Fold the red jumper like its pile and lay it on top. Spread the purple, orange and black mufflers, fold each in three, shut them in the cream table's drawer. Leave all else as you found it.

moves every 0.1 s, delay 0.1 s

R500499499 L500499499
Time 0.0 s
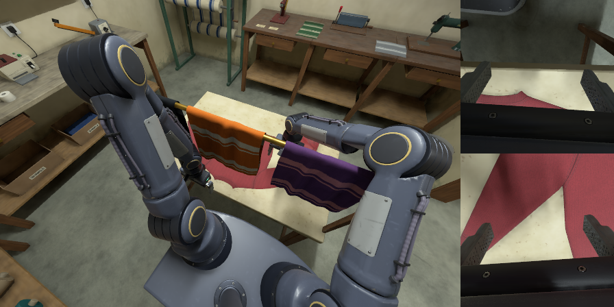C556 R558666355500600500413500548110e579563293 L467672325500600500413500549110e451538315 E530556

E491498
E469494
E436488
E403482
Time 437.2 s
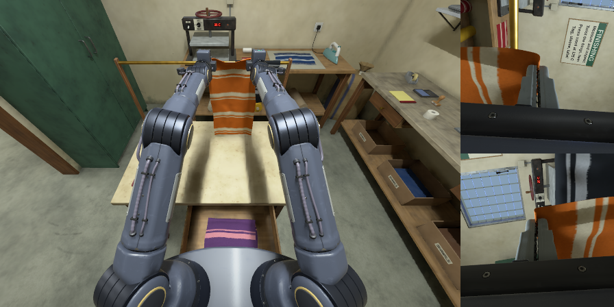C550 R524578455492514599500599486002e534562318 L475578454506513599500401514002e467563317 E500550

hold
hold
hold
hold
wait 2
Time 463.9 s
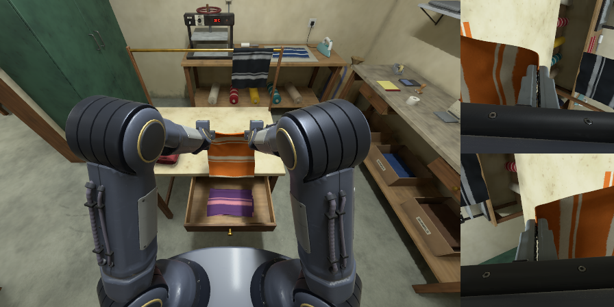C550 R524632395499558581501581442002e529542294 L473632394499559581499419559002e464541295 E500550

R500512513498500500500 L500512513498500500500
R500512513 L501512513498500500500
R500513513498500500500 L500513513498500500500
R501513513498500500500 L500513513498500500500
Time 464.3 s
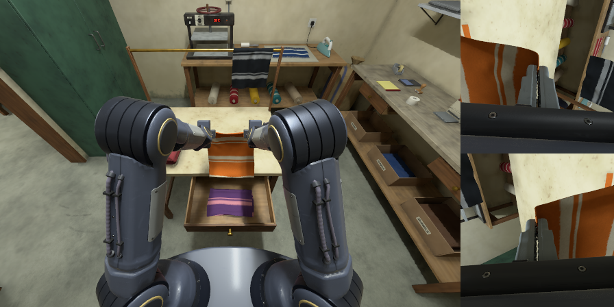C550 R524637400499560580501580440002e529545298 L473637400499561579499421561002e466545299 E500550

R500513512498499500500 L500513512498500500500
R500513512498500500500 L500513512498500500500
R500513513498500501500 L500513513498500500500
R500513513498500500500 L499513513498500500500
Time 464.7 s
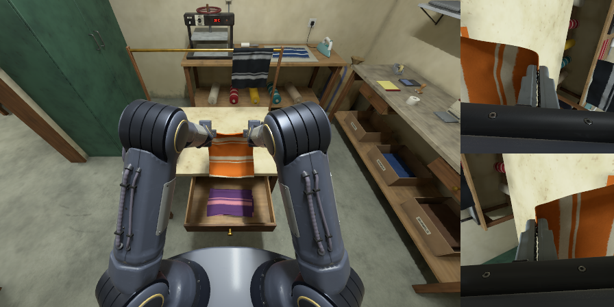C550 R524644407499563578501578437002e527552307 L473644407499564577499423564002e469552307 E500550

R501513511498500500500 L500513511
R499510508 L500510508499500500500
R500507505499500500500 L500507505
R500503502 L500502502
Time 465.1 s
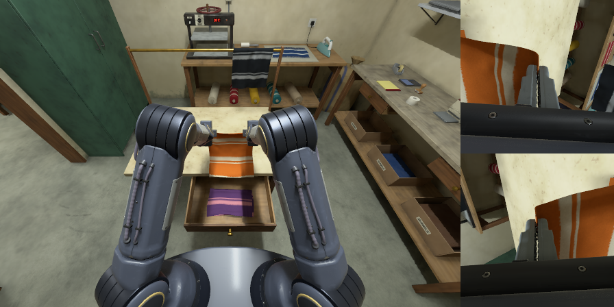C550 R524649412499565576501576435002e526557311 L473649411499565576499424565002e471556311 E500550

L500500500
hold
hold
hold
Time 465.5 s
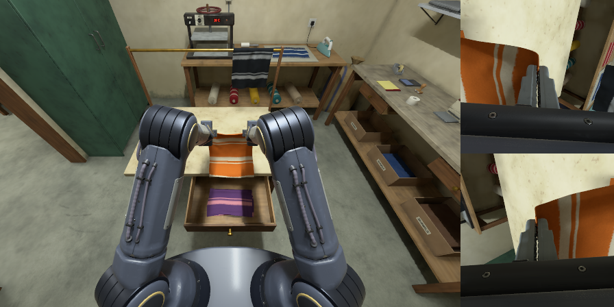C550 R524650412499565576501576435002e526557311 L473650412499565576499424565002e471556311 E500550

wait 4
R500503499 L500504499
R500509499 L500509499
R500515499 L500515499
R501517498501500500500 L500518498501500500500e483510513
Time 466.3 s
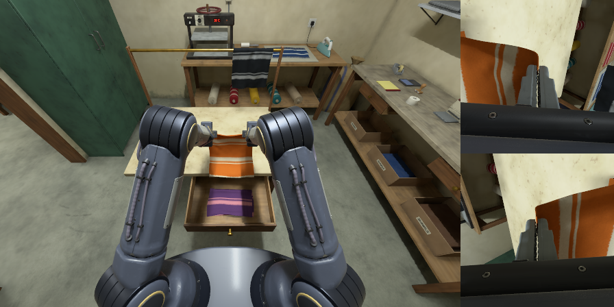C550 R524653412499565576501576435002e527559313 L473653412499565576499424565002e469558313 E500550

R500518495503500500500e515509512 L500519495503500500500e475510514
R500517492505500500500e517508512 L499517491504500500500
R501515489505500500500 L500515488505501500500
R500513486505500500500 L501513486505501500500
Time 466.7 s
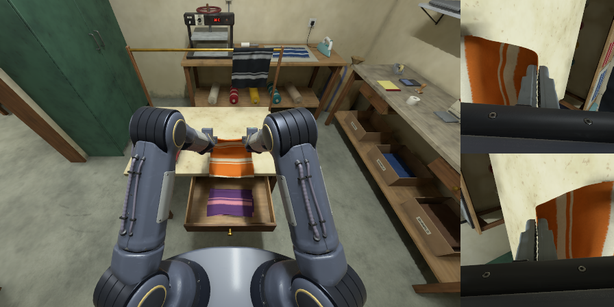C550 R524660410499562579501579439002e532562317 L473660410499562579499421562002e459562318 E500550

R500514485505500500500 L500513485505500499500
R500513485505500500500 L500513485505500499500
R500512484505499501500 L500513484505500500500
R500511484505500501500 L501512485505500500500
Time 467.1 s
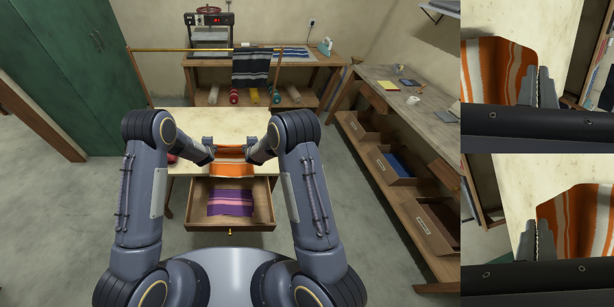C550 R524666404499556583501583444002e535564320 L473666404499556583499417556002e455566321 E500550

R500512484505500500500 L501512484505500500500
R500513485505500499500 L500512484505500500500
R500512486506500500500 L500511485506500500500
R500513485506500500500 L500512485506500500500
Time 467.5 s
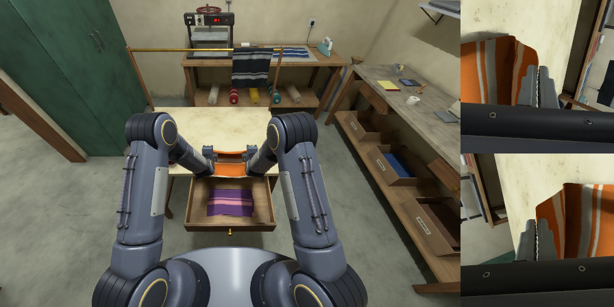C550 R524671398499549587501587451002e534569323 L473671398499550587499413550002e454570325 E500550

R500513484506500500500 L500514485506500500500
R500512485506500500500 L500513485505500500500
R501513485505500500500e497519509 L500513485505500500500
R501514486505500500500e498522510 L500513485506500500500
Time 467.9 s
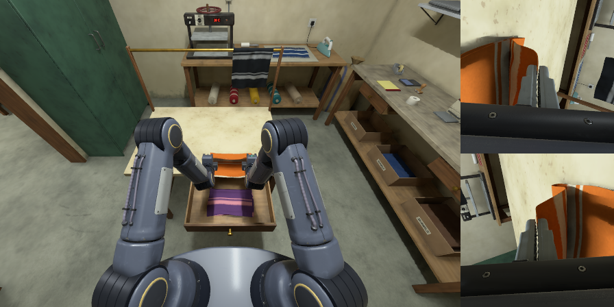C550 R524677392499542591501591458002e532576327 L473677391499543590499410543002e456578328 E500550

R500513486506500500500 L500513486506500500500
R500513485506500500500 L500513486506500500500
R500513486506500500500 L500513486506500500500
R500514486506500500500 L500514485506500500500
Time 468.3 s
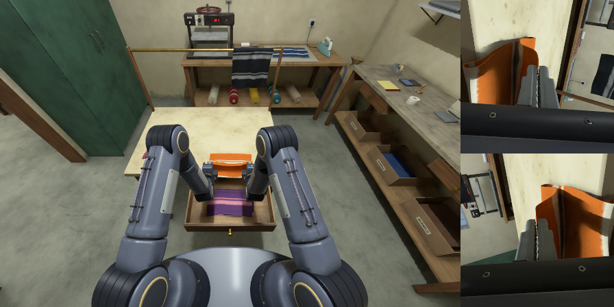C550 R524683386499535594500594465002e530586330 L473683386499535594499406535002e459588332 E500550

R500513486506500500500 L500513486506500500500e503527507
R500513487506500500500 L500513487506500500500
R500515488506500500500 L500515488506500500500
R500515490506500500500 L501515490506500500500
